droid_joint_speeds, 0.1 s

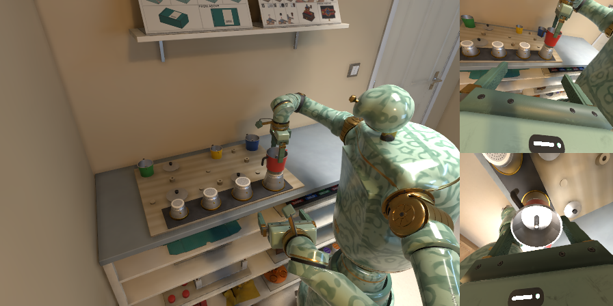R joints 103 56 -73 128 -124 131 -167, 384 -225 1046, 0 0 -100, 22 -97 0, 93. L joints 36 78 -22 128 -57 55 -69, 401 181 1089, 16 -94 -32, -98 -17 2, 110. Torso joints 279. Base. Camera 500 725 1637, 7 -84 -53, -100 -9 0

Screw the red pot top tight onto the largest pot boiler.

[-0.05, -0.05, -0.06, -0.11, -0.06, -0.06, 0.00, 0.25, 0.31, -0.39, -0.42, 0.21, -0.63, -0.25, 0.63, 0.00, 0.000, 0.000, 0.000, 0.00]
